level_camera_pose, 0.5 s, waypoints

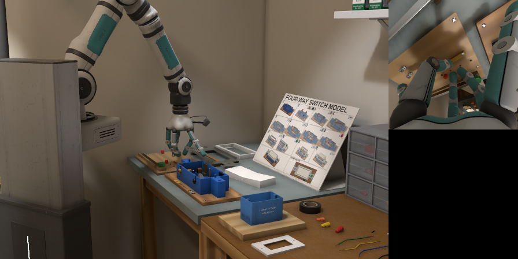R -54 469 1846, -1 100 -1, -88 -1 -47, 16, tips 0 -16 147, 113 -37 129, 10 13 147, -9 13 146, -113 -37 129. Base. Camera 521, 0 20 98, 100 1 0
R486617712499600499412499453016t500500500i500500500m500500500r500500500l500500500 B500500500

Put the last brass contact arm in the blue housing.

R486619711499600499411499454020t500496500m502503500r498503500
